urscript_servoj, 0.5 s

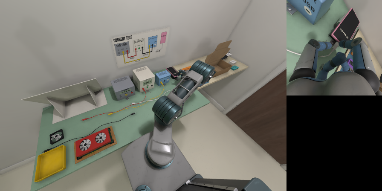R joints 39 38 55 77 -43 23 40, 520 -560 55, 67 -9 -74, -3 -100 9, 29, tips 0 -25 158, 32 0 157, 0 23 157, 22 0 105. Torso joints 590. Base. Head -28 51. Camera 8 127 736, 55 -29 -78, -46 -89 0
servoj([0.6747, 0.6630, 0.9672, 1.3418, -0.7517, 0.3960, 0.6915])
rq_move(209)
set_thumb([0.000, -0.025, 0.158])
set_index([0.032, 0.000, 0.157])
set_middle([0.000, 0.023, 0.157])
set_ring([0.022, 0.000, 0.105])
set_torso([0.590])
set_base([0.000, 0.000, 0.0000])
set_head([-0.4823, 0.8968])

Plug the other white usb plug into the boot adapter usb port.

servoj([0.6638, 0.7650, 0.7347, 1.5365, -0.8061, 0.5503, 0.6235])
rq_move(172)
set_thumb([0.000, -0.036, 0.158])
set_index([0.036, 0.000, 0.157])
set_middle([0.000, 0.036, 0.157])
set_ring([-0.036, 0.000, 0.157])
set_head([-0.4800, 0.8967])
